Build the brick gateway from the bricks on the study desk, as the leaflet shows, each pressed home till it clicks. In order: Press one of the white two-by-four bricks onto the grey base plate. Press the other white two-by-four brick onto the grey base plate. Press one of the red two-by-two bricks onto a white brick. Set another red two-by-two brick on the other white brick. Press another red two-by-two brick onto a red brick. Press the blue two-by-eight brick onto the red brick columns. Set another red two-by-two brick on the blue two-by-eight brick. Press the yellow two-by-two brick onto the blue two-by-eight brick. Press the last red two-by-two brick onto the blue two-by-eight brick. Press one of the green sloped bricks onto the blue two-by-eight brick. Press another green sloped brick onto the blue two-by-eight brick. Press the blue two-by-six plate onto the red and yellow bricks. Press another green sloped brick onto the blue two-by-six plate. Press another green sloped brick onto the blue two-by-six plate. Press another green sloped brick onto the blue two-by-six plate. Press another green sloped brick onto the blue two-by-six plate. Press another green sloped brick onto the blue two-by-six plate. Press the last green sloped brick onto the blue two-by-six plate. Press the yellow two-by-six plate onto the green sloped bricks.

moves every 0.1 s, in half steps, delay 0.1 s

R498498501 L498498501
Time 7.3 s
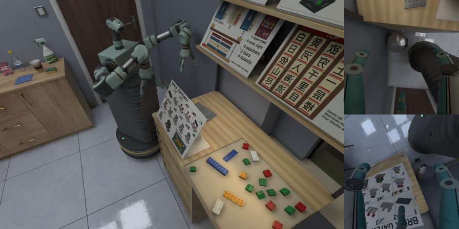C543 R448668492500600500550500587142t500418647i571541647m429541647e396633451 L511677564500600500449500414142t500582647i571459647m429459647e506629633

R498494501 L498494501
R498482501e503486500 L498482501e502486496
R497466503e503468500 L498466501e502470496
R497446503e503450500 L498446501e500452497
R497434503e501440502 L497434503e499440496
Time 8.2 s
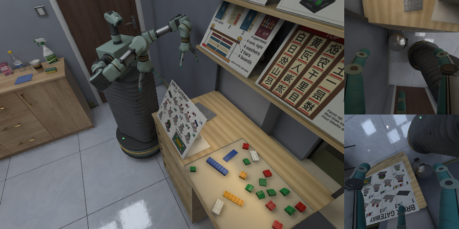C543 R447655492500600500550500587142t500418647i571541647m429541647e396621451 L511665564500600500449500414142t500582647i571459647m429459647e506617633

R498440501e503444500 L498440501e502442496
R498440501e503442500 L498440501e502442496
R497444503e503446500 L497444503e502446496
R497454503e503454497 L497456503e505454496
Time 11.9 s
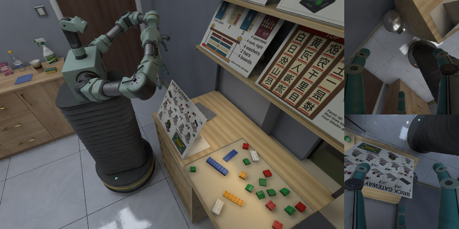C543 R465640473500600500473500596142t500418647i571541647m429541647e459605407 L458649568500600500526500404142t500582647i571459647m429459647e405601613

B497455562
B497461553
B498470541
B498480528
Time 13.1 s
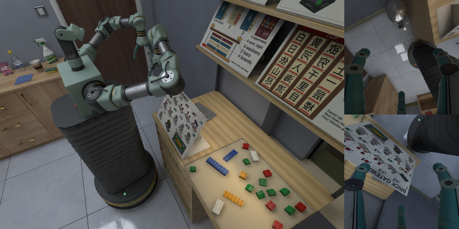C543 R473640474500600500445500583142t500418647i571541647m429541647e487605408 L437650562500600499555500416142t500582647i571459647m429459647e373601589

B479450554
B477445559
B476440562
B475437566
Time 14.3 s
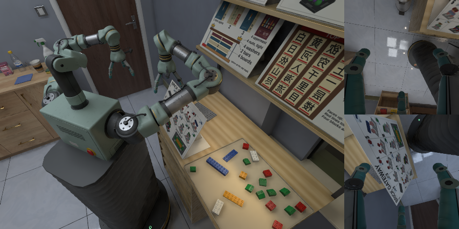C543 R481640456500600500409500542142t500418647i571541647m429541647e527605408 L404649512500600500591500458142t500582647i571459647m429459647e335601501

B480452550
B483458544
B485465537
B488472530
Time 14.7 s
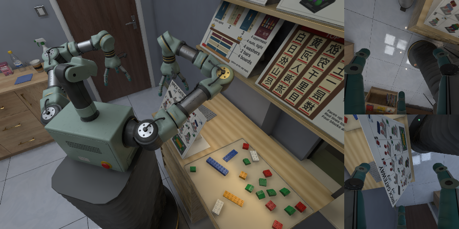C543 R486640452500600500404500527142t500418647i571541647m429541647e538605412 L400649495500600500596500472142t500582647i571459647m429459647e334601474

B491480522
B494488513
hold
hold
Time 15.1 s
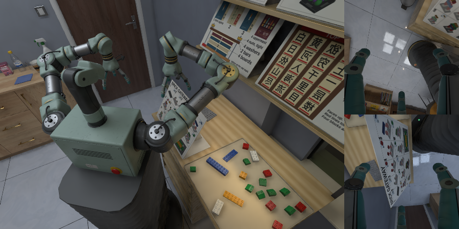C543 R487640450500600500402500521142t500418647i571541647m429541647e542605415 L400649488500600500598500479142t500582647i571459647m429459647e334601462

hold
hold
hold
hold
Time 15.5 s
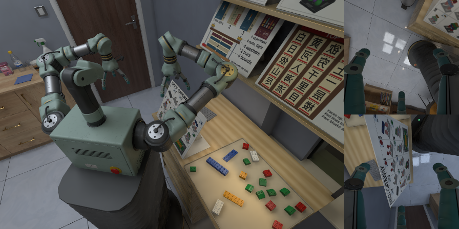C543 R487640451500600500402500521142t500418647i571541647m429541647e542605414 L399650488500600499598500479142t500582647i571459647m429459647e334601462

E491501
E467502
E434504
E400506
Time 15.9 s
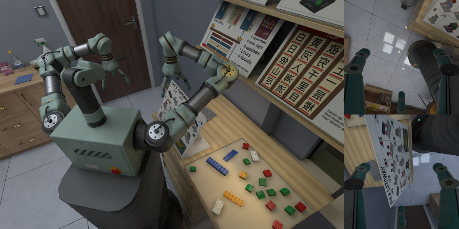C543 R487640450500600500402500521142t500418647i571541647m429541647e542605414 L399649488500600500598500479142t500582647i571459647m429459647e334601462

E376508
E367509
E373509
E394507
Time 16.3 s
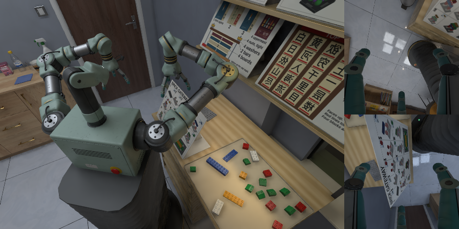C543 R487640451500600500402500521142t500418647i571541647m429541647e542605414 L399649488500600500598500479142t500582647i571459647m429459647e334601462

E428505
hold
hold
hold
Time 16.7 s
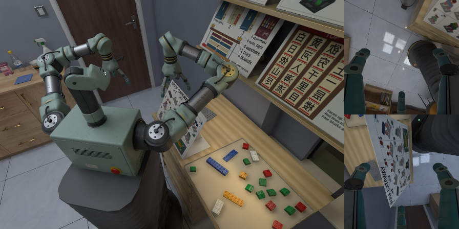C543 R487640450500600500402500521142t500418647i571541647m429541647e542605414 L399649488500600500598500479142t500582647i571459647m429459647e334601462

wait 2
L499498497
Rt500501500i499500500m501500500
R507498483t500509500i492496500m508496500
R521498462t500512500i490494500m510494500
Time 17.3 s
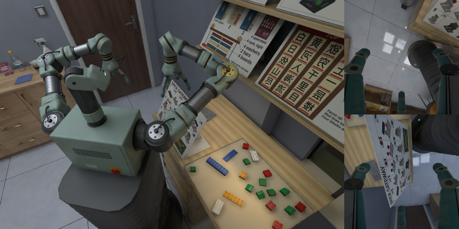C543 R487640450500600500402500521142t500419647i570540647m430540647e542605414 L399649488500600500598500479142t500582647i571459647m429459647e334601462

R541498431500498500500t500511500i491494500m509494500
R560498404t500508499i491495499m509495499
R580498383500496500500t500506500i491495500m509495500
R592498370500496500500t500505500i491495500m509495500
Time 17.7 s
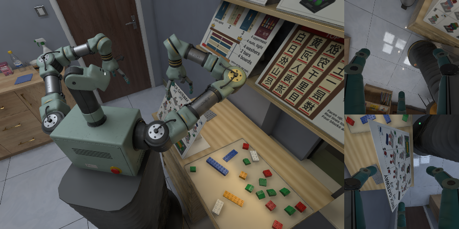C543 R494640440500600500402500520116t500433647i557533647m443533647e548606407 L399650488500600500598500479142t500582647i571459647m429459647e334601462

R600498366500494500500t500506500i490494500m510494500
R604498366t500507500i490494500m510494500
R606506373498494499500t500508500i490494500m510494500
R609516384498494499500t500508500i490494500m510494500
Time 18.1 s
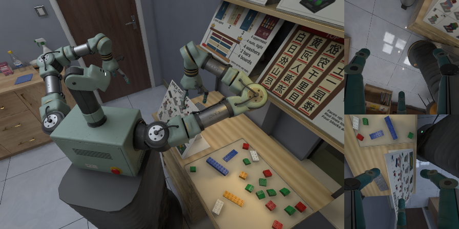C543 R511640419500600501401500517093t500441647i545526647m455526647e560610382 L399649488500600500598500479142t500582647i571459647m429459647e334601462

R610534399498494499500t500508500i490494500m510494500
R613554417498494499500t500508500i490494500m510494500
R614576434498494499500t500508500i495497500m505497500
R614594453498492499500t500512500i495497500m505497500
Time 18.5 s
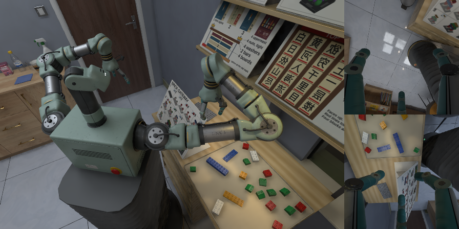C543 R529646403499600501401499514068t500451647i534519647m466519647e564619355 L399649488500600500598500479142t500582647i571459647m429459647e334601462

R614608467499492497500t500512500i496498500
R612616477t500501499i497498499m503498499e481552410
R612622486501494496500t500509497i485492495m515492495
R611624489501494498500t500504500i499500500m501500500
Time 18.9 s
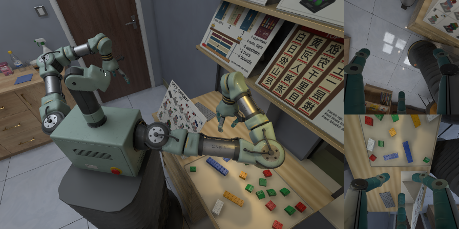C543 R547664398499600500400499510056t500461646i529517646m470517646e562632337 L399649488500600500598500479142t500582647i571459647m429459647e334601462

R610626491501494498500t500509499i492496498m508496498
R609628493501494498500t500500501i507504502m494503502
R609630493501494496500t500499501i505503501e495516490
R611630494501494496500e499516502
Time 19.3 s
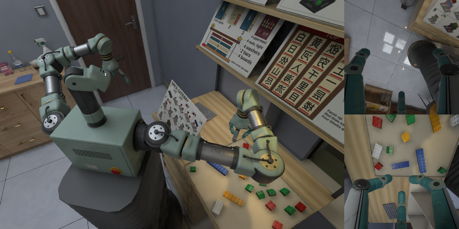C543 R565685397498600500400498506044t500468646i525515646m475515646e559636328 L399649488500600500598500479142t500582647i571459647m429459647e334601462

R609626493e504512514
R607622495501496496500e510508533
R599612494501496496500m499501500e514500542
R588600495e518484550
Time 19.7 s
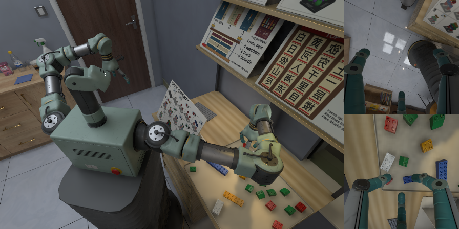C543 R583706396498600500400498503051t500466647i529517646m471516646e559639329 L399649488500600500598500479142t500582647i571459647m429459647e334601462

R566582496e516480549
R543566497e515478545
R521544499
R509524499
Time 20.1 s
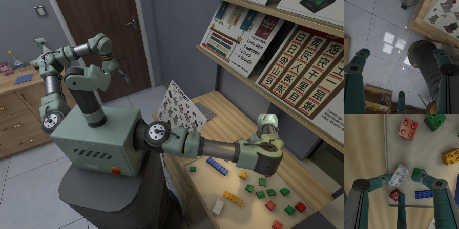C543 R593719395499600500400499502052t500466647i529517646m471517646e562636336 L399649488500600500598500479142t500582647i571459647m429459647e334601462

hold
hold
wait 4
R496494499
R494492498
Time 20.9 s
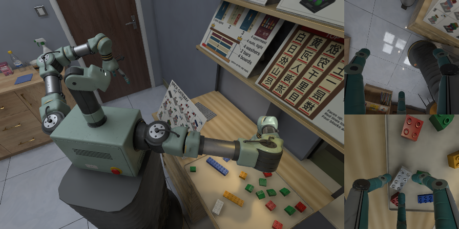C543 R594722395500600500400500502052t500466647i529517646m471517646e562636338 L399649488500600500598500479142t500582647i571459647m429459647e334601462

hold
hold
hold
hold
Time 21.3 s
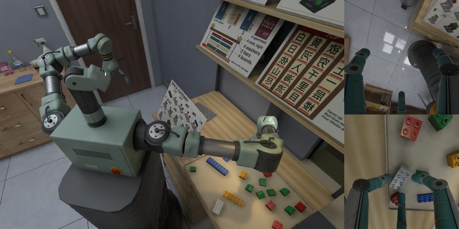C543 R594721395500600500400500502052t500466647i529517646m471517646e562636337 L399649488500600500598500479142t500582647i571459647m429459647e334601462

R496510499
R494522498
R494530498
R494528498
hold
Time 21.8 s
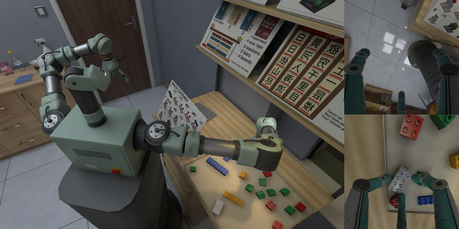C543 R593724395500600500400500502052t500466647i529517646m471517646e563635339 L399649488500600500598500479142t500582647i571459647m429459647e334601462

R496506499
hold
hold
hold
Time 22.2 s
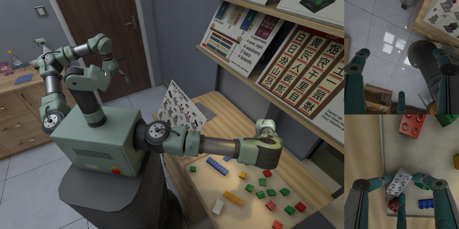C543 R593727395500600500400500502052t500466647i529517646m471517646e563635340 L399649488500600500598500479142t500582647i571459647m429459647e334601462

Rt500509500i493496500m507496500
Rt500512500i490494500m510494500
Rt500512500i490494500m510494500
Rt500505498i496497498m505496498
Rt500515493i485489492m515489492
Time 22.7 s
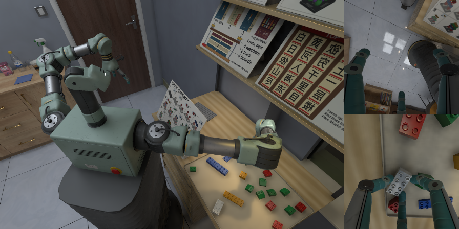C543 R593727395500600500400500502040t500472648i523515648m477515648e563635340 L399649488500600500598500479142t500582647i571459647m429459647e334601462

Rt500524487i475483483m525483483
R498486499t500527486i474481482m525482483
R498464499t500530485i482480487m517481488
R491446510500502500500t500529486i493480493m507481493
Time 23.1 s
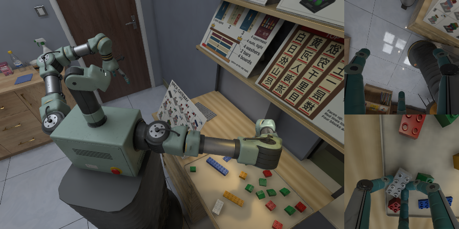C543 R593726396500600500400500502023t500472647i507513640m492513640e563635340 L399649488500600500598500479142t500582647i571459647m429459647e334601462

R481440527500504500500i496480494m505480493
R464450560500510500500i496479494m505479493
R444468595500518500500i497479493m504479493
R429486622500526500500t500530485i498478493m503479493
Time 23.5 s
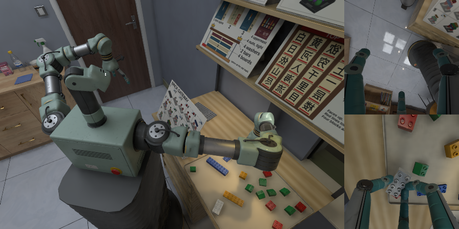C543 R590718401500600500400500506022t500472647i507513641m492513641e563635339 L399649488500600500598500479142t500582647i571459647m429459647e334601462

R422494637500532500500
R419498640500538500500i500478494m501478493
R417498639500542500500
R417500639502546501500i502477494m500478494
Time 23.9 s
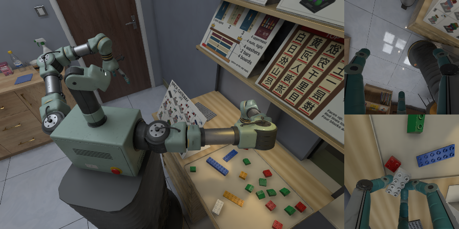C543 R578717423500600500403500524022t500471647i507512641m492512642e565631356 L399650488500600500598500479142t500582647i571459647m429459647e334601462

R417500639502548501500m499477494
R417500641502550501500t500532484i503477494m498477494
R417500641500550500500t500531486i486485488m514485487
R416500643500548500500
